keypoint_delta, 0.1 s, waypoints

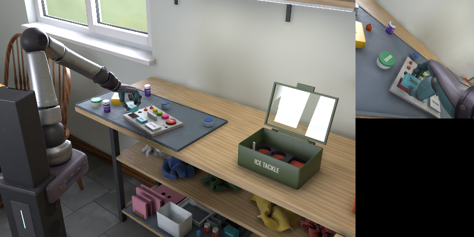R -236 802 1759, 18 98 0, 79 -14 59, 30, tips 16 24 124, 24 69 125, 6 69 125, -10 43 56, -22 42 51. Base. Camera 879, -1 44 90, 100 2 0

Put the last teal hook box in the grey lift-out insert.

R502510497512497508489501491t501511498i500495499m500496499r500500500l501499500
